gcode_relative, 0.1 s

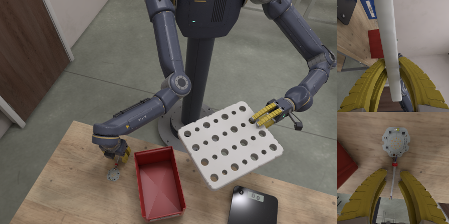R 655 -402 8, -10 4 -99, -30 -95 -1, 31. L 624 121 191, 49 -87 0, 0 0 100, 24. Camera 1090 -209 992, -55 1 -83, 3 100 0

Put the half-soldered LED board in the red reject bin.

T1 G91 G1 X-0.3 Y-0.2 Z-1.6 A0.0 B0.0 C0.0 S13.2
T2 G91 G1 X0.0 Y0.0 Z0.0 A0.0 B0.0 C0.0 S16.8
